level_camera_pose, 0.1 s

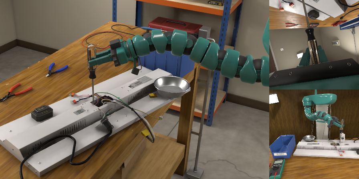R -129 576 1220, -94 32 -10, 10 1 -99, 25. Camera 808, 2 49 87, 100 -3 0
R468644555406532490510501401025

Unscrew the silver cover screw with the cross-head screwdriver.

R467644555407534511489500401000
